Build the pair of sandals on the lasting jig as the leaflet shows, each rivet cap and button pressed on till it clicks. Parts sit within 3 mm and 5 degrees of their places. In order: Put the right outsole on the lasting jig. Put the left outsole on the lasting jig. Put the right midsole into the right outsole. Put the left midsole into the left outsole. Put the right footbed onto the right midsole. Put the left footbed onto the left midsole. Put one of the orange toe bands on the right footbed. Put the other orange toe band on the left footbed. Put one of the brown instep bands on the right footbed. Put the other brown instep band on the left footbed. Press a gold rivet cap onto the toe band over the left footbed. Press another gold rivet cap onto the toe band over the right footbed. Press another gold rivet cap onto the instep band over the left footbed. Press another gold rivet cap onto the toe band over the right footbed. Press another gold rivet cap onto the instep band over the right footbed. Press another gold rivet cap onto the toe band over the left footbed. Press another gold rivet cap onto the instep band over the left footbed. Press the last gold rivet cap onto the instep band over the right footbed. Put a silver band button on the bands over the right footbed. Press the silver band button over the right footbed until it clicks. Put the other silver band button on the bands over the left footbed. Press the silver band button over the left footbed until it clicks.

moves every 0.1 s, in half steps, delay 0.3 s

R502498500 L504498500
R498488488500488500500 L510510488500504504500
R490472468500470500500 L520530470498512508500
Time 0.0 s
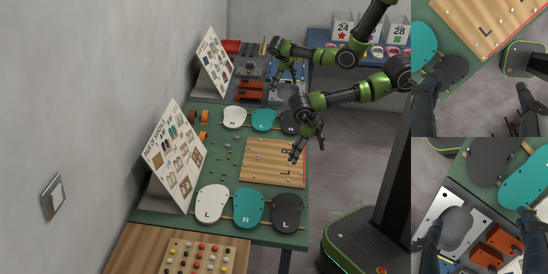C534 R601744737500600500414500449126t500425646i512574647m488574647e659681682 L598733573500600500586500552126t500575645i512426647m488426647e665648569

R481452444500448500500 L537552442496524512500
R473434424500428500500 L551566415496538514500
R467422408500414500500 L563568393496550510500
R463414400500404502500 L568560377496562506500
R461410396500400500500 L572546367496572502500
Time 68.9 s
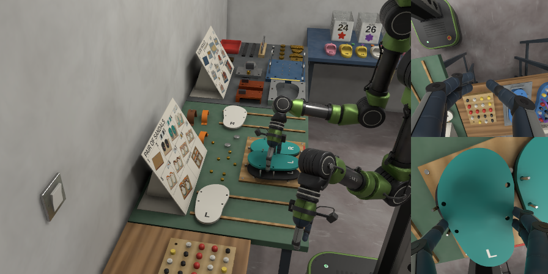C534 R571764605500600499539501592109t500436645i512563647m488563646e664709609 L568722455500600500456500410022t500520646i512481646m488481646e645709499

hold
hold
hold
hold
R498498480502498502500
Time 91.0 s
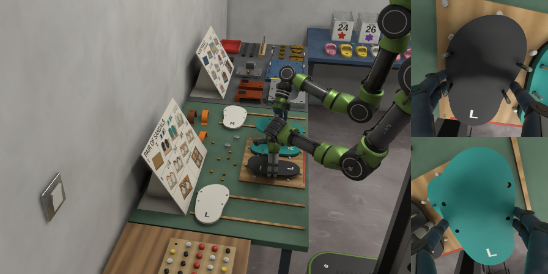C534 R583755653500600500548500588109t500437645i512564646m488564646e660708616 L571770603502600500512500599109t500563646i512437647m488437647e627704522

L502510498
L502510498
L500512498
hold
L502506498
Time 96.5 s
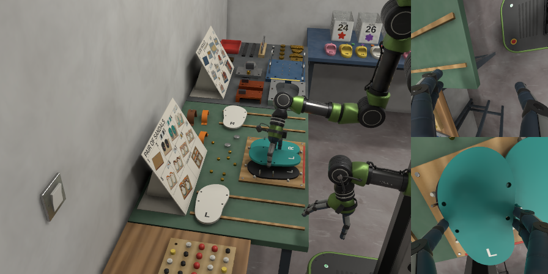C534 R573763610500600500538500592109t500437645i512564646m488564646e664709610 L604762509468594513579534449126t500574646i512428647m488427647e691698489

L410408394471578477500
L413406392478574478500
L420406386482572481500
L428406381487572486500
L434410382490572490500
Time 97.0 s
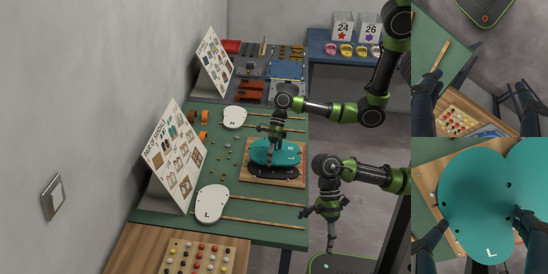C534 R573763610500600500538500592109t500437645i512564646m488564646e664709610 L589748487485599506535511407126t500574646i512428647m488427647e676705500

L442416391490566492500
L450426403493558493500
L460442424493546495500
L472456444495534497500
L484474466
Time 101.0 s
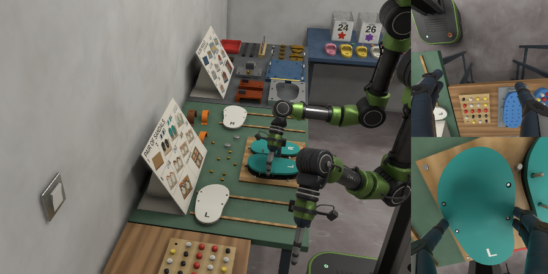C534 R571768602499600500537500593109t500437645i512564646m488564646e664709609 L568722455500600500465500406126t500574646i512428647m488427647e644709499

R502514500
R502514500
R502512500
hold
hold
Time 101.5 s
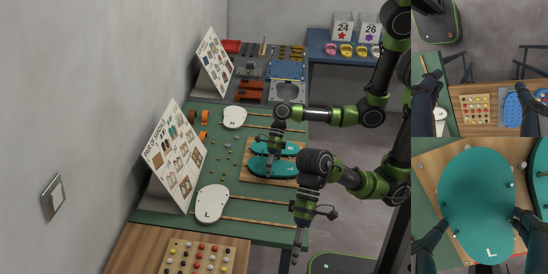C534 R571771602499600500537500593109t500437645i512564646m488564646e664709609 L568722455500600500465500406126t500574646i512428647m488427647e644709499

hold
Rt500522502i500482502m500484502 Lt500496500i500504500m500504500
Rt500507501i500494501m500495501 Lt500488500i500512500m500512500
Rt500499500i500501500m500501500 Li500512500
R502500502t500498500i500502500m500502500 Lt500489500i500511500m500511500
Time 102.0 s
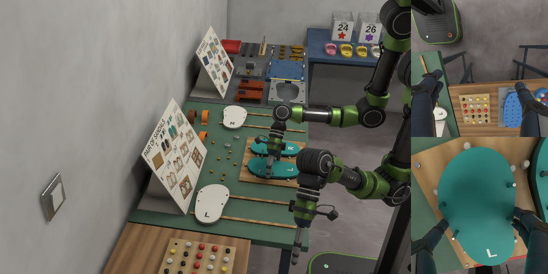C534 R571772602499600500537500593109t500437645i512564646m488564646e664709609 L568722455500600500465500406126t500573646i512428647m488427647e644709499

R502500502t500497500i500503500m500503500 Lt500489500i500511500m500511500
R502498502t500496500i500504500m500504500 Lt500489500i500511500m500511500
R502482500t500492501i500507501m500507501 Lt500489500i500511500m500511500
R502464502i500505501m500505501 Lt500489500i500510500m500511500
R503440506500506500500 Lt500497500i500502500m500502500
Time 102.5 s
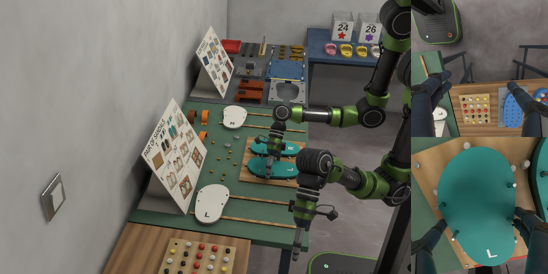C534 R571773602499600500537500593117t500433645i512568646m488568646e664709609 L568722455500600500465500406091t500555646i512447647m488446647e644709499

R503424516500516500500 Lt500489500i500509500m500508500
R504416544500538498500 Lt500499500i500501500m500501500
R506416578500562498500 Lt500490499i500509500m500509500
R507422608500584498500 Lt500502500i500499500m500501500
R509432626500596500500 Li500499500
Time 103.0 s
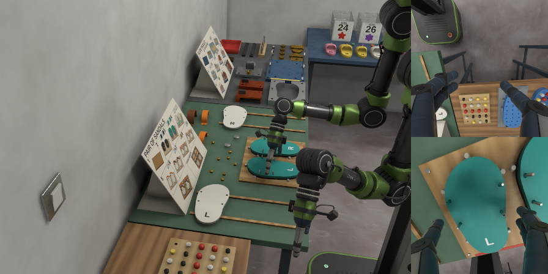C534 R571763603499600500542500591126t500426645i512573647m488573647e665709609 L568722455500600500465500406071t500544646i512456647m488456647e644709499

R510440634500602500500 Lt500504500
R511444638500604500500
R509446641502604500500
R509448639502602500500
R509454626502592500500
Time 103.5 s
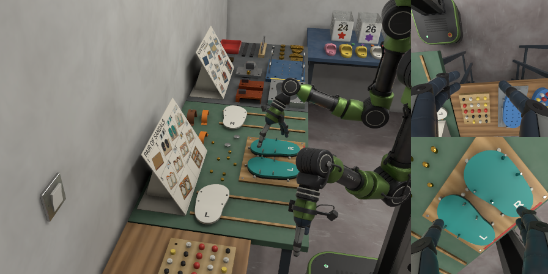C534 R573749625500600499585501552126t500426645i512573647m488573647e668709609 L568722455500600500465500406069t500544646i512457647m488458647e644709499

R508458610502582500500
R506466588502566500500
R504474568502550500500
R504484542502532500500
R504492522502516500500
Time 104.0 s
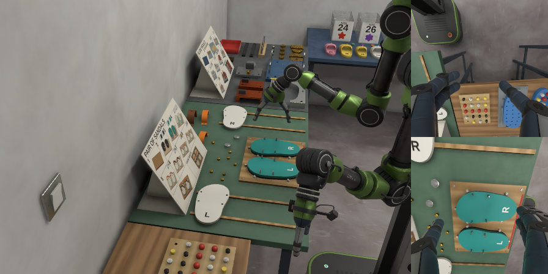C534 R575739652500600499599500486126t500426645i512573647m488573647e665709611 L568722455500600500465500406069t500544646i512457647m488458647e644709499

hold
hold
hold
hold
hold
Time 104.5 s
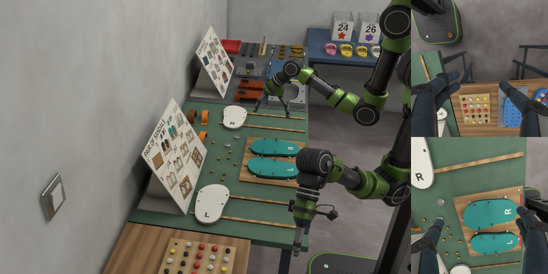C534 R575737657500600500596500473126t500426645i512573647m488573647e663709612 L568722455500600500465500406069t500544646i512457647m488458647e644709499

B503498500
B511493500
B522486500
B533478501
B542472501
B549468501
B552467500
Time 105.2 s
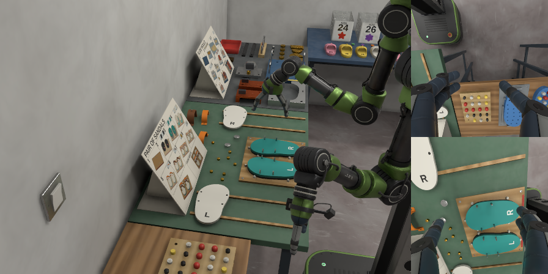C534 R572736660500600500596501473126t500426645i512573647m488573647e659709616 L565722458500600500465500406069t500544646i512457647m488458647e640709503

B551467501
B548469501
B542472501
B534478500
B524484500
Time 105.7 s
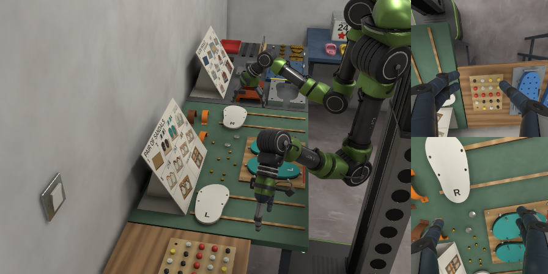C534 R549738683500600499596500473126t500426645i512573647m488573647e637709637 L542722481500600500465500406069t500544646i512457647m488458647e618709524

B513492500
hold
hold
hold
hold
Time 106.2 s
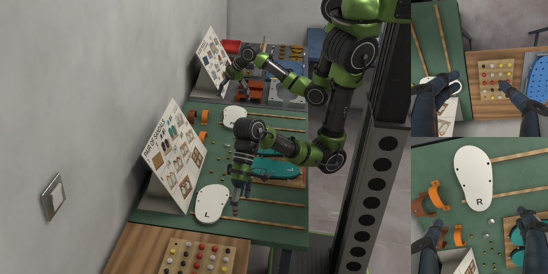C534 R535738697500600499596500473126t500426645i512573647m488573647e624709651 L528722494500600499465499406069t500544646i512457647m488458647e605709537

hold
hold
hold
hold
hold
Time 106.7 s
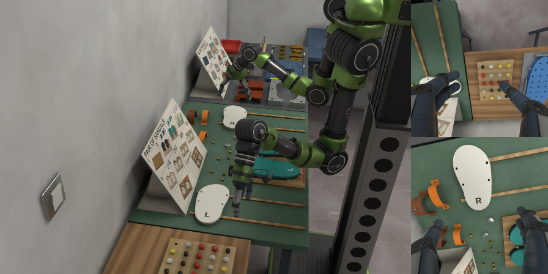C534 R535737695500600500596500473126t500426645i512573647m488573647e623709651 L529722493500600500465500406069t500544646i512457647m488458647e605709537

hold
hold
hold
hold
R502510500e500510500 L502510500e500510500
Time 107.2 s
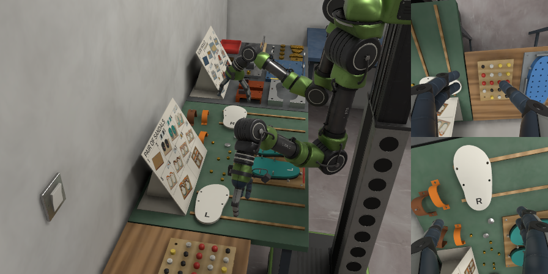C534 R535737695500600500596500473126t500426645i512573647m488573647e623709651 L529722493500600500465500406069t500544646i512457647m488458647e605709537

R504526499e500526500 L504526499e500526500
R504546499e500542500 L504546499e502542502
R502560500e502552500 L502560500e504552501
R502562500e502556500 L502562500e504556501
R502562500e502556500 L502562500e502556502
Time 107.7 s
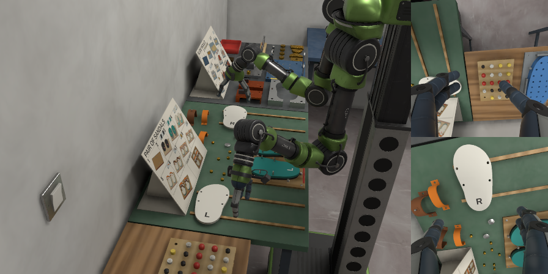C534 R535739695500600500596500473126t500426645i512573647m488573647e623710651 L529724493500600500465500406069t500544646i512457647m488458647e605710537

R502556500e500556500 L502556500e500556500
R502554500e500556500 L502556500e500556500
R502548500e496556503 L502548500e496556499
R502534500e494548503 L502534500e491548497
hold
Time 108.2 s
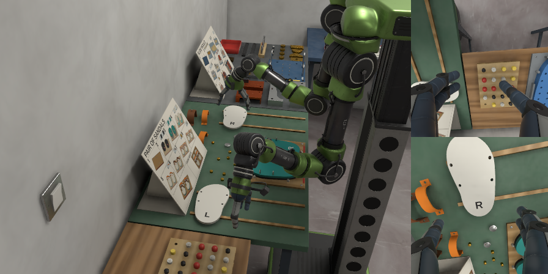C534 R535751695500600500596500473126t500426645i512573647m488573647e624721650 L529736493500600500465500406069t500544646i512457647m488458647e606721538

hold
hold
hold
R507510527 Lt500495500i500505500m500505500
R509522553 Lt500488500i500512500m500512500
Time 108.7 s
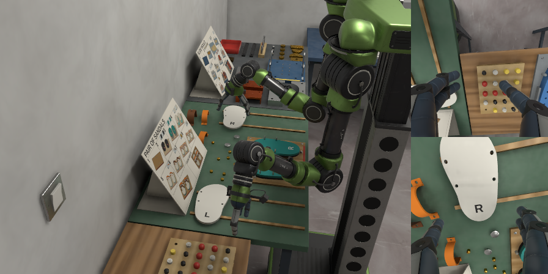C534 R535757695500600500596500473126t500426645i512573647m488573647e623729651 L529742493500600500465500406069t500544646i512457647m488458647e605729537

R514532579500502500500 Lt500488500
R516536589 Lt500488500i500512500m500512500
R517534582 Lt500488500i500512500m500513500
R514528567 Lt500488500i500513500m500512500
R509516541 L502498500t500494499i500505499m500505499
